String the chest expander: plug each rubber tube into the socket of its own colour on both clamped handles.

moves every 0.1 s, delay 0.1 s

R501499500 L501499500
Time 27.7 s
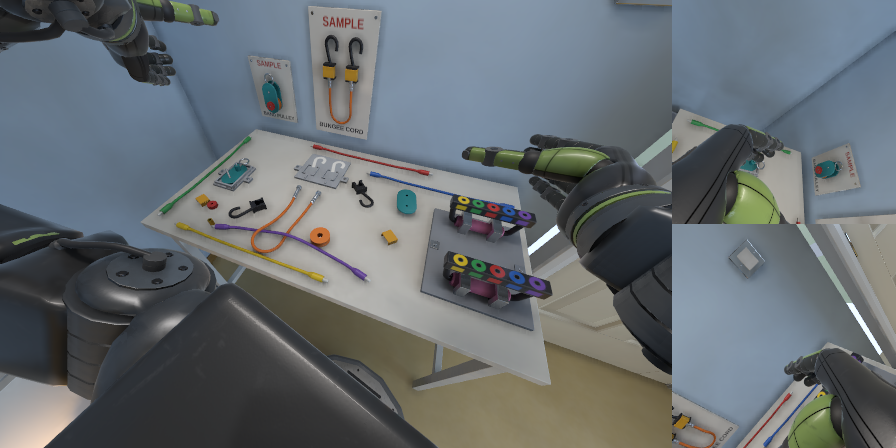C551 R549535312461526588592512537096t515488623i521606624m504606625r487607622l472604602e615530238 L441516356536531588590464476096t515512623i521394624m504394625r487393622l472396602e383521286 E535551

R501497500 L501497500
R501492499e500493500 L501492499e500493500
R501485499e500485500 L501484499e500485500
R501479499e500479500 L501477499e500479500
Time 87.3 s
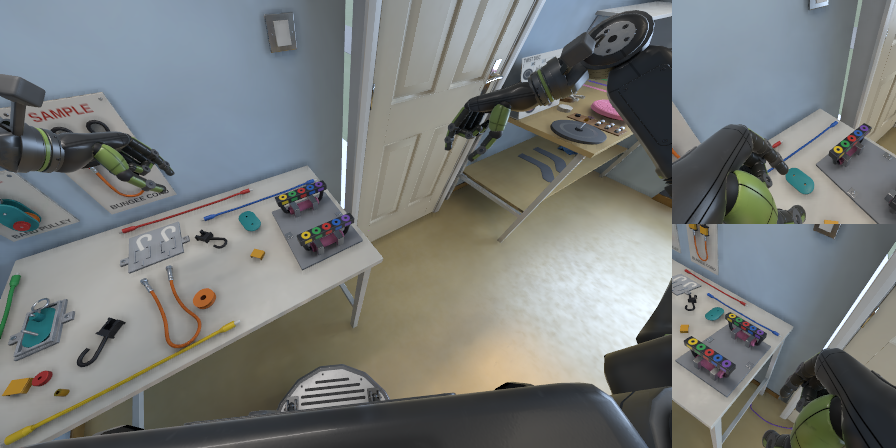C550 R562561357474594478436500577023t515521624i515574626m506543574r490540566l478539559e616547286 L413566337549587509517500401022t515479624i515427625m506457575r490460566l479461559e364553243 E495550

B504494498
B508488498
B511484497
B515479495
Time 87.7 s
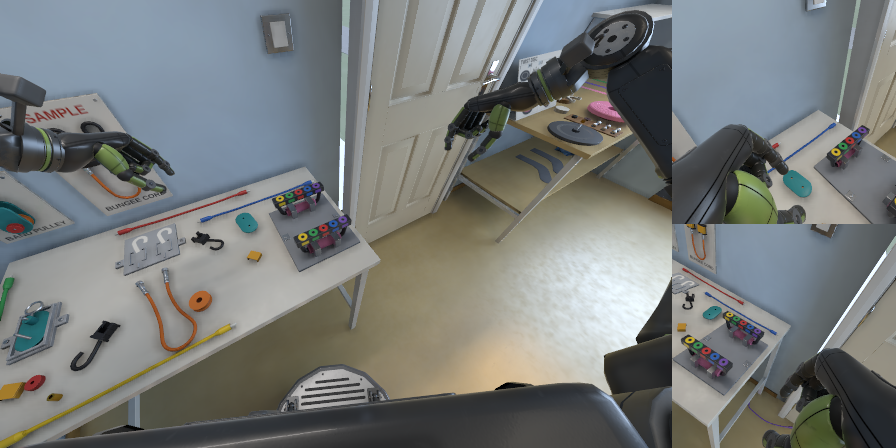C550 R562561358474594478436500577023t515521624i515574626m506543574r490540566l478539559e616547286 L413567338549586509517500401022t515479624i515427625m506457575r490460566l479461559e364553244 E495550

L503499500 B517475494
B520470493
B523466492
B526463491
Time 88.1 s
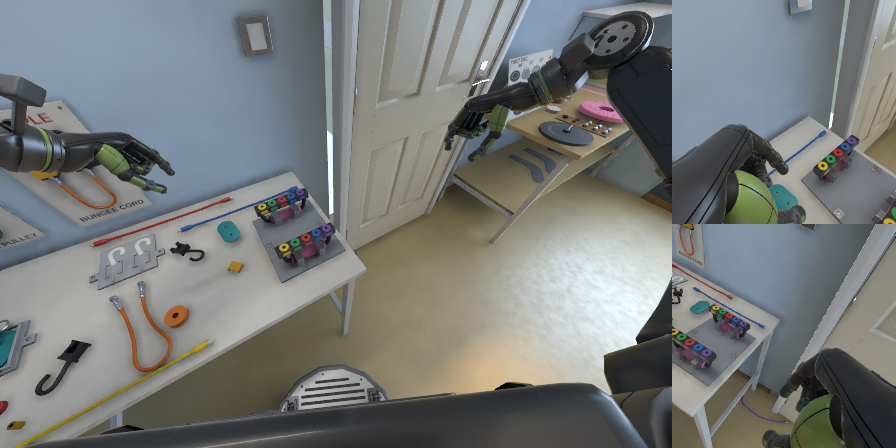C550 R562561358474594478436500577023t515521624i515574626m506543574r490540566l478539559e617547287 L413567337549587509517500401022t515479624i515427625m506457575r490460566l479461559e364553244 E495550

B528459491
R502500500 B530456490
B533452489
B535450488
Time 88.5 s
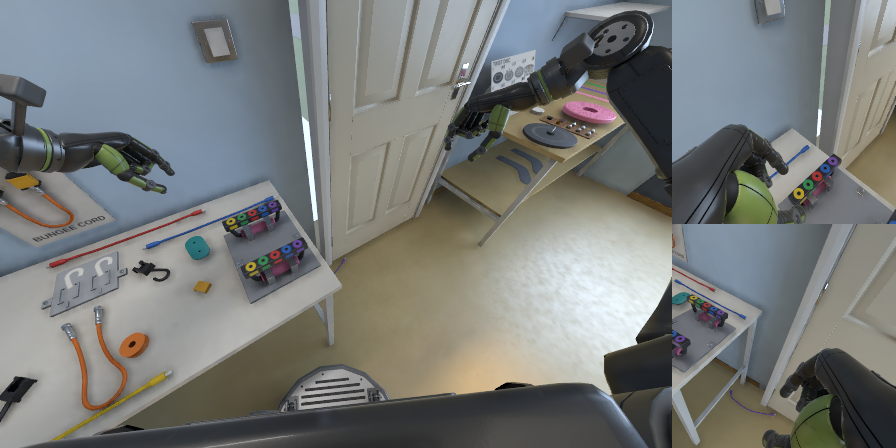C550 R562561358474594478436500577023t515521624i515574626m506543574r490540566l478539559e617547286 L413567337549587509517500401022t515479624i515427625m506457575r490460566l479461559e364553244 E495550

B536447488
B538445488
B539442487
B540440486
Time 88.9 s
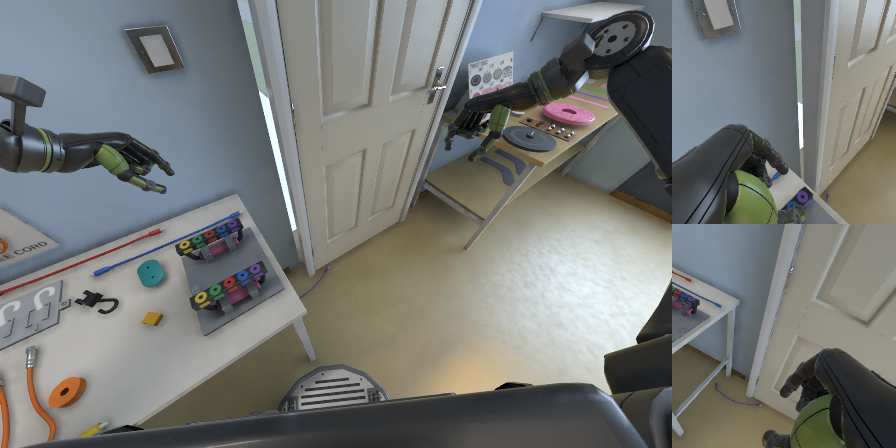C550 R562561357474594478436500577023t515521624i515574626m506543574r490540566l478539559e617547286 L413567337549587509517500401022t515479624i515427625m506457575r490460566l479461559e364553243 E495550

B541439486
B542439486
B542439486
B542438486
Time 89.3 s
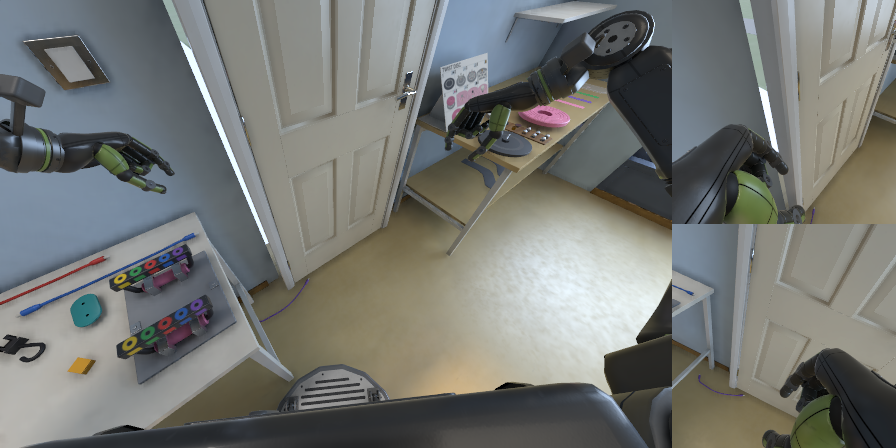C550 R562561357474594478436500577023t515521624i515574626m506543574r490540566l478539559e613547284 L413566337549587509517500401022t515479624i515427625m506457575r490460566l479461559e360553240 E495550

B542438486
B541439486
B541440486
B540441486
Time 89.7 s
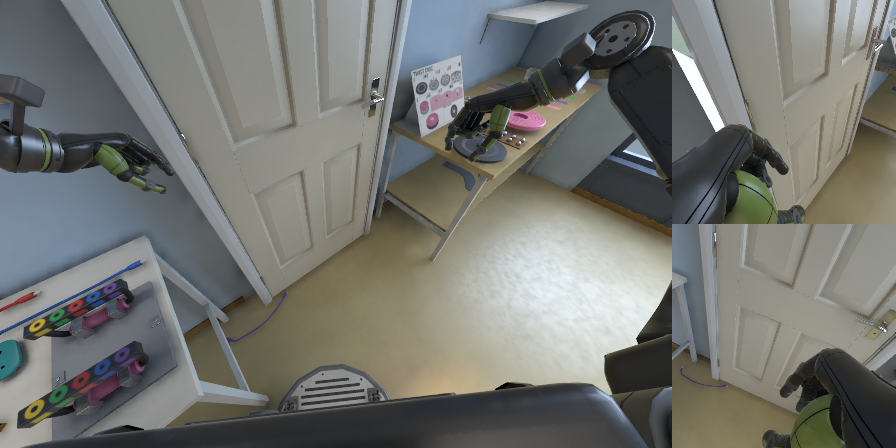C550 R562561357474594478436500577023t515521624i515574626m506543574r490540566l478539559e616547286 L413566337549587509517500401022t515479624i515427625m506457575r490460566l479461559e364553243 E495550

B539443487
B538445488
B536447488
B534449488
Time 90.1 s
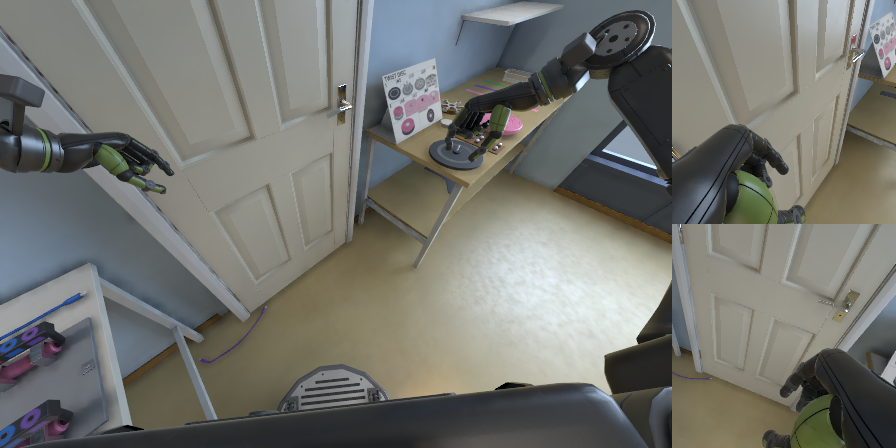C550 R562561357474594478436500577023t515521624i515574626m506543574r490540566l478539559e616547285 L413566337549587509517500401022t515479624i515427625m506457575r490460566l479461559e363553243 E495550

B533452489
B531456490
B528459491
B525462491
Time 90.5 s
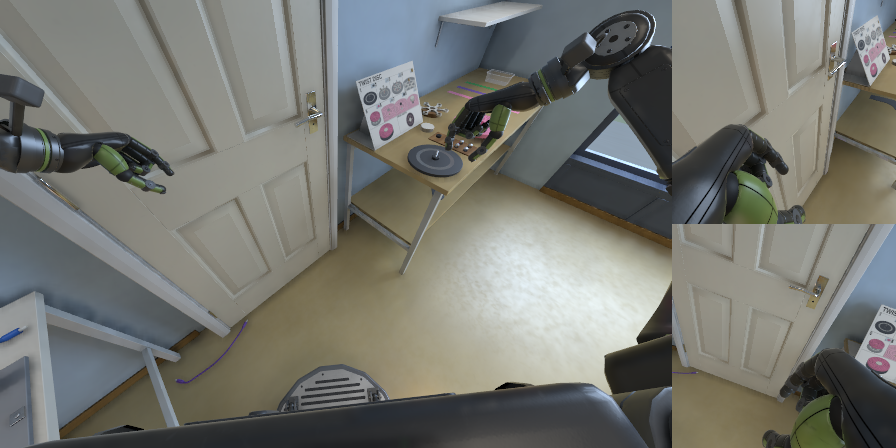C550 R562561357474594478436500577023t515521624i515574626m506543574r490540566l478539559e613547284 L413566337549587509517500401022t515479624i515427625m506457575r490460566l479461559e361553240 E495550

B523467492
B520471493
B517475494
B514480496
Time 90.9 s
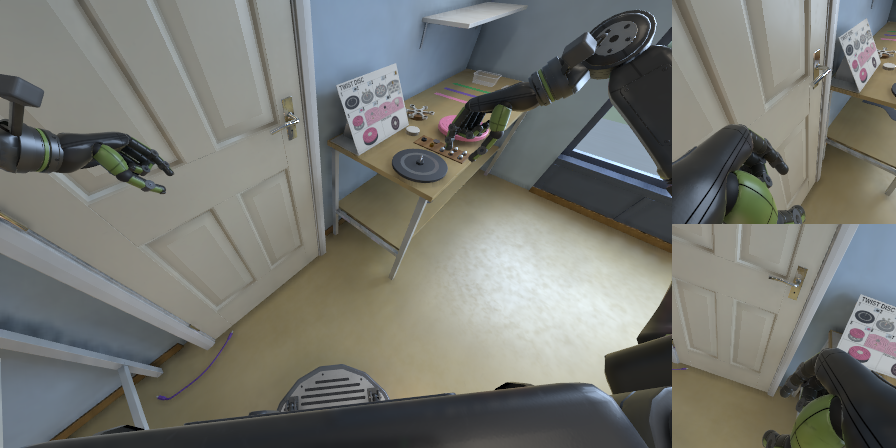C550 R562561357474594478436500577023t515521624i515574626m506543574r490540566l478539559e614547285 L413566337549587509517500401022t515479624i515427625m506457575r490460566l479461559e362553241 E495550

B511484497
B508488497
B505493498
hold
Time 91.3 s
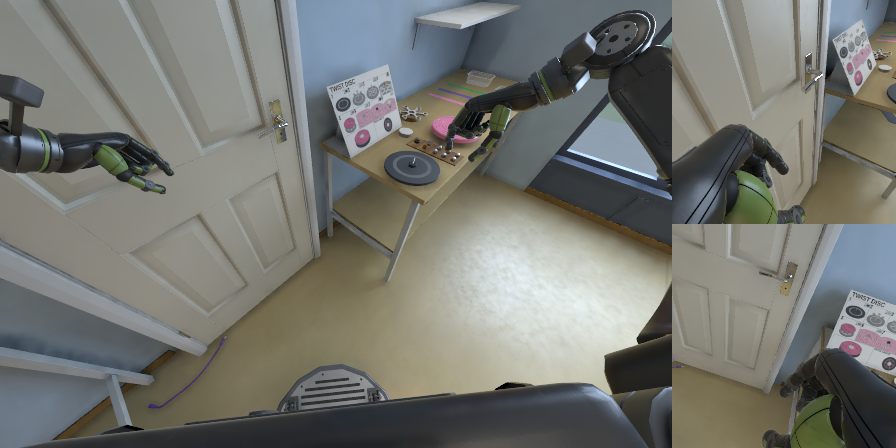C550 R562561357474594478436500577023t515521624i515574626m506543574r490540566l478539559e616547285 L413566337549587509517500401022t515479624i515427625m506457575r490460566l479461559e363553243 E495550

hold
hold
hold
hold
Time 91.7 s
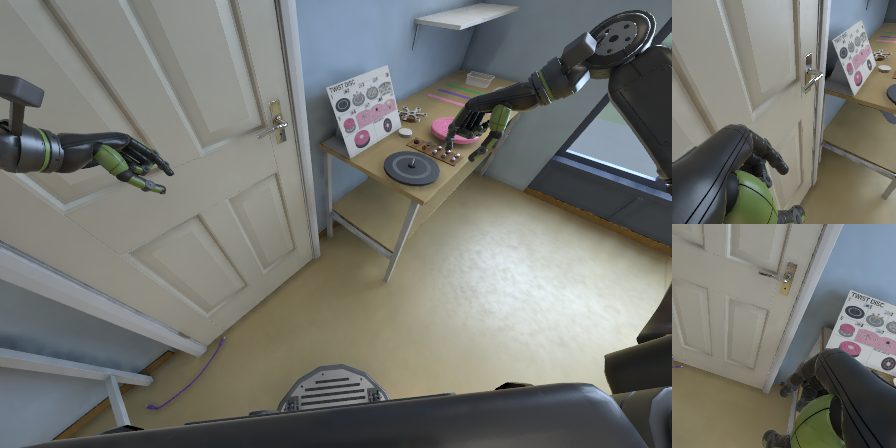C550 R562561357474594478436500577023t515521624i515574626m506543574r490540566l478539559e617547286 L413566337549587509517500401022t515479624i515427625m506457575r490460566l479461559e364553243 E495550

hold
hold
hold
hold
E504501
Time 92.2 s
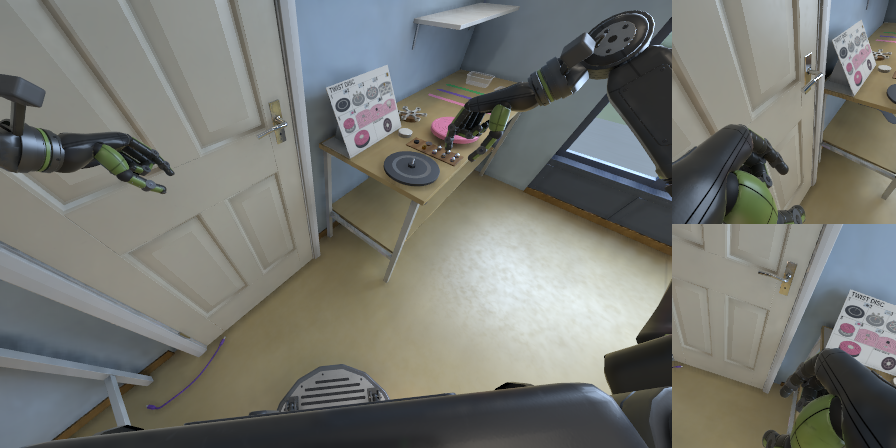C550 R562561357474594478436500577023t515521624i515574626m506543574r490540566l478539559e616547286 L413566337549587509517500401022t515479624i515427625m506457575r490460566l479461559e364553243 E495550

E520503
E548507
E582512
E613517
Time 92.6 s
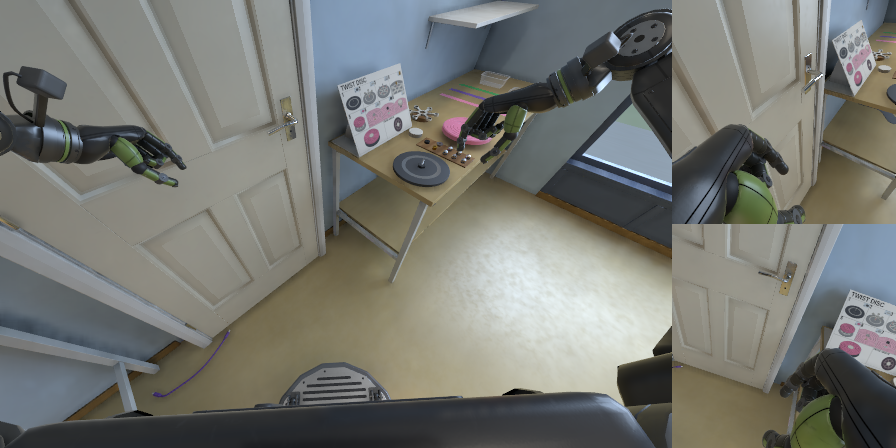C551 R576561349472594481445500584023t515521624i515574626m506543574r490540566l478539559e622547272 L425566346550587503505500400022t515479624i515427625m506457575r490460566l479461559e366553259 E501551

E635520
E647522
E646522
E633520
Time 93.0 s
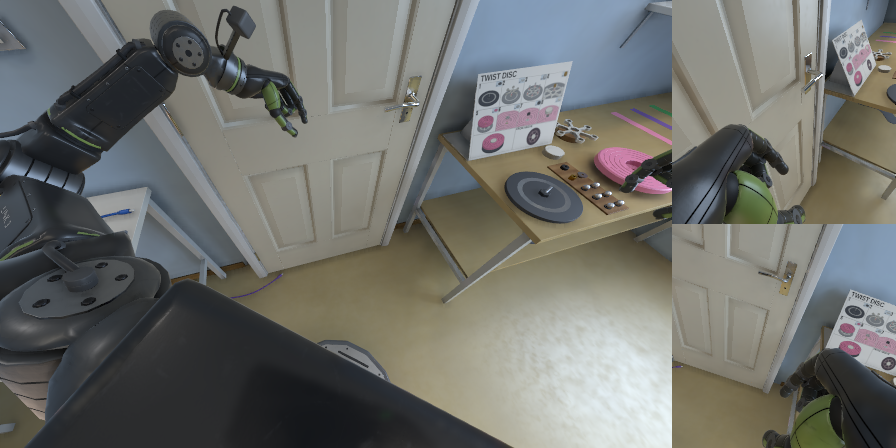C555 R622560300466594497490500600023t515521624i515574626m506543574r490540566l478539559e626546211 L487565368545587479458500409022t515479624i515427625m506457575r490460566l479461559e394551318 E529555

E608516
E575511
hold
hold
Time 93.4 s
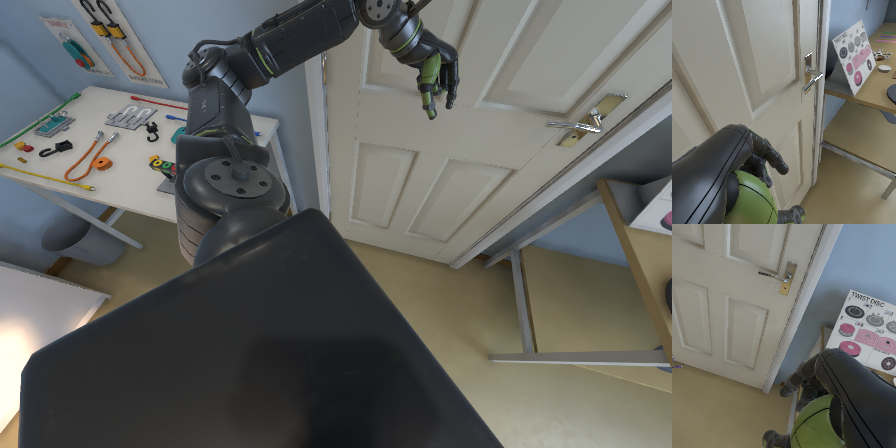C560 R639558229469594514542500591023t515521624i515574626m506543574r490540566l478539559e597544150 L557564356529587459418500443022t515479624i515427625m506457575r490460566l479461559e451550360 E560560

hold
hold
hold
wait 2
L493520502502498502500
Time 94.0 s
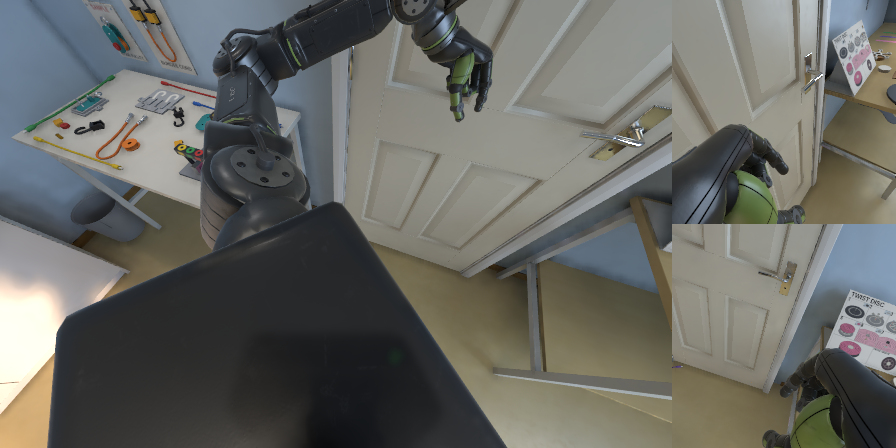C560 R639558224470594515545500589023t515521624i515574626m506543574r490540566l478539559e594544146 L561563353527587458416500446022t515479624i515427625m506457575r490460566l479461559e456550362 E562560

L486542504504496504500
L482551505505495506500
L482550505505495506500
L483550505505496505500
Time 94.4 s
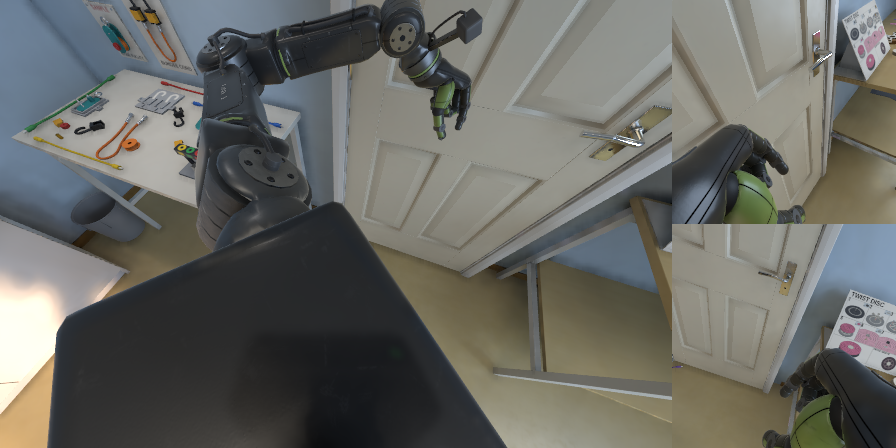C560 R638558224470594515545500589023t515521624i515574626m506543574r490540566l478539559e594544146 L556581356524590464419498441022t515479624i515427625m506457575r490460566l479461559e447548359 E562560

L483550505505496505500
L483551506505495506500
L483550505505495506500
L483550505505495505500
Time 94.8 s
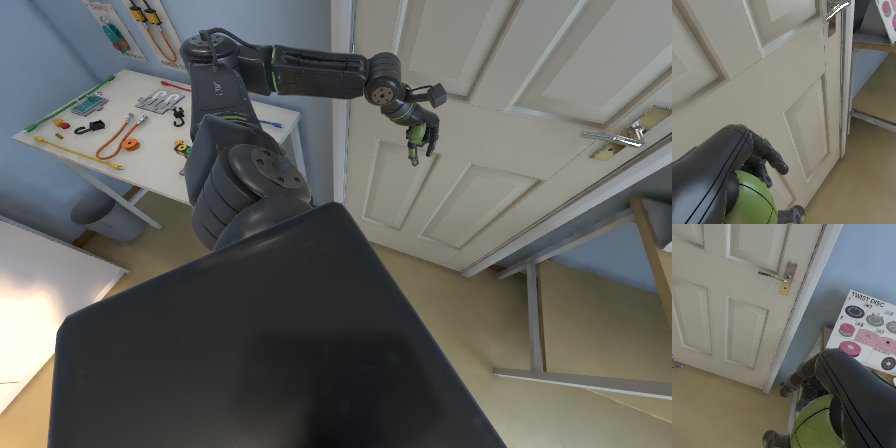C560 R639558224470594515545500589023t515521624i515574626m506543574r490540566l478539559e594544146 L550600358519594471423496437022t515479624i515427625m506457575r490460566l479461559e444547358 E562560

L482550505505496505500
L481550504505496506500
L479549503505495506500
L478549501505495505500
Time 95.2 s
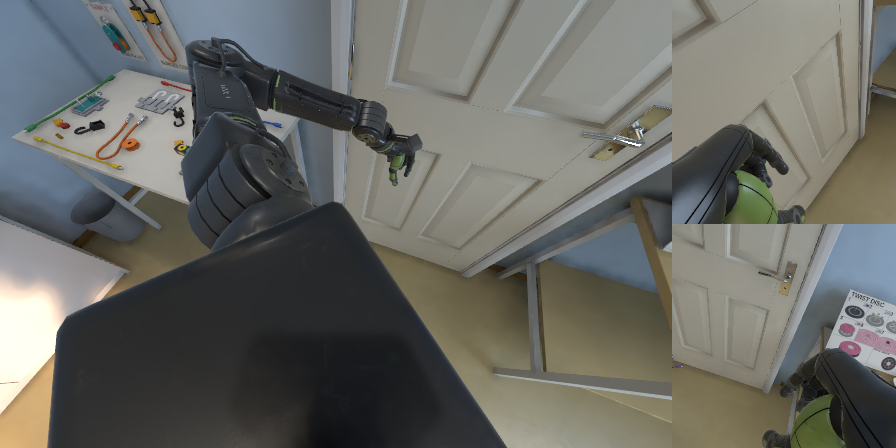C560 R639558224470594515545500589023t515521624i515574626m506543574r490540566l478539559e594544146 L542622360513597479427495432022t515479624i515427625m506457575r490460566l479461559e444550358 E562560

L476548500505495505500
L475547500505496505500
L474546499505496505500
L472546497505496505500
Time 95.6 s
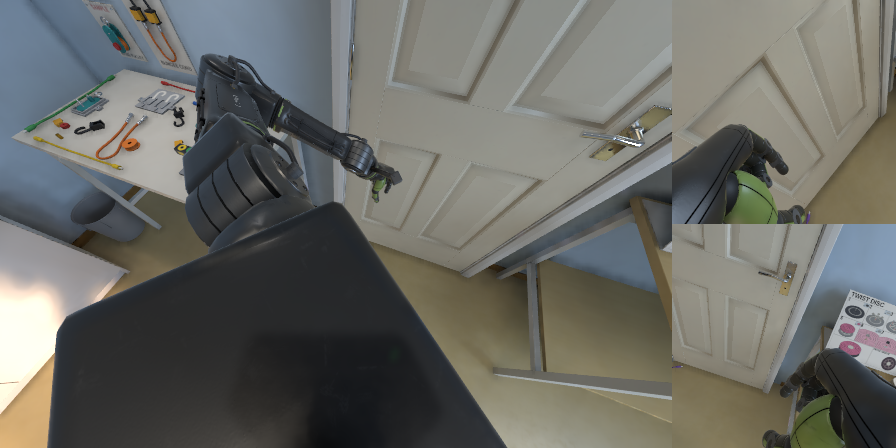C560 R639558224470594515545500589023t515521624i515574626m506543574r490540566l478539559e594544146 L532643361507599486433494426022t515479624i515427625m506457575r490460566l479461559e445556358 E562560

L470545496505496505500
L468544495505496505500e503518497
L468542495505496505500
L468540494505496505500
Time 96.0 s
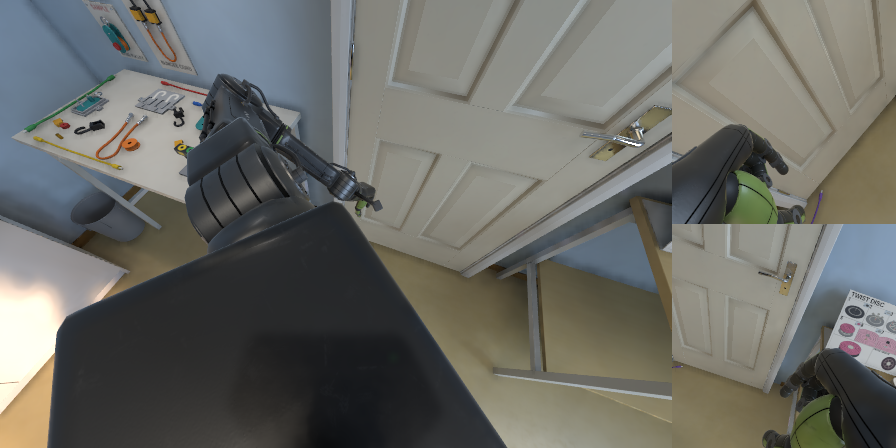C560 R639558224470594515545500589023t515521624i515574626m506543574r490540566l478539559e594544146 L519663360500600493438495422022t515479624i515427625m506457575r490460566l479461559e446564356 E562560

L466540493504496505500
L465540492504496504500
L464541492504496504500
L465540492504496505500
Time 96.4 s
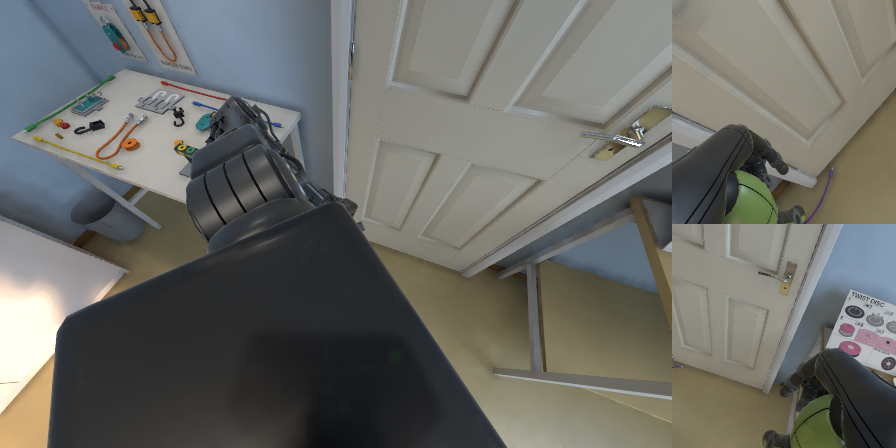C560 R639558224470594515545500589023t515521624i515574626m506543574r490540566l478539559e594544146 L504681357494600499443496418022t515479624i515427625m506457575r490460566l479461559e446573353 E562560

L465541492505496505500
L465540492505496505500
L464540492504496505500e503528482
L465540493504496504500e505529480
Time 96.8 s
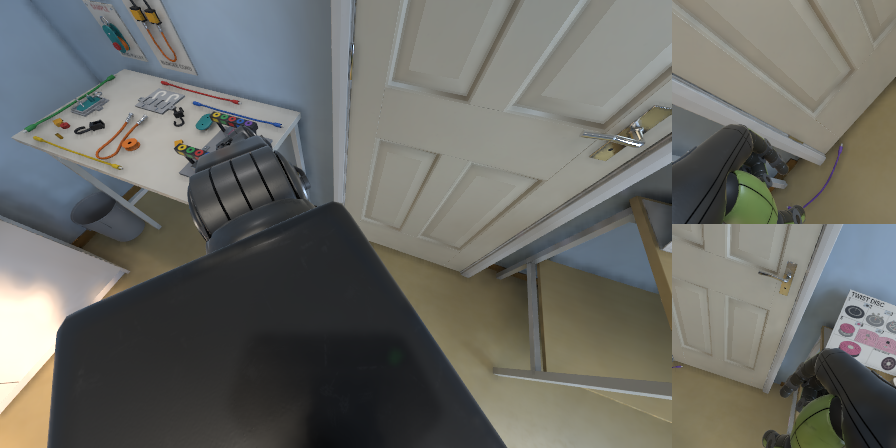C560 R639558224470594515545500589023t515521624i515574626m506543574r490540566l478539559e594544147 L487701354486599506448497414022t515479624i515427625m506457575r490460566l479461559e446588345 E562560

L466540493504496504500
L465540492504496505500
L467537492504496505500
L479523495503497503500
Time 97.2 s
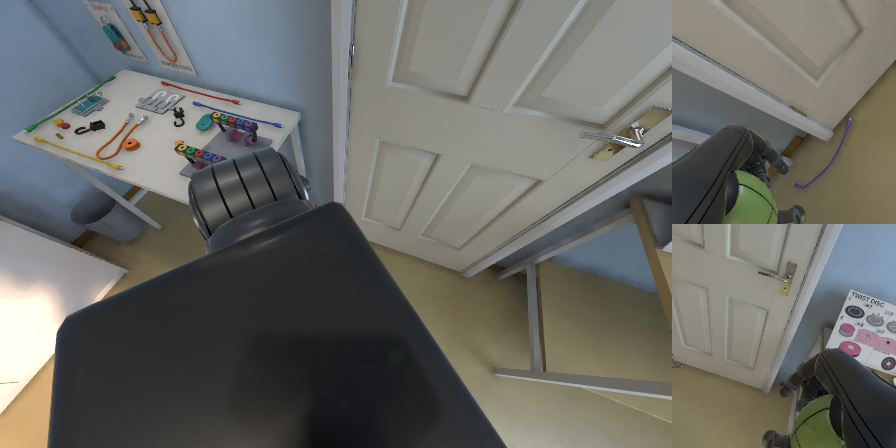C560 R639558224470594515545500589023t515521624i515574626m506543574r490540566l478539559e594545147 L474717352480597510453499412022t515479624i515427625m506457575r490460566l479461559e448598336 E562560

hold
L499499501
hold
hold
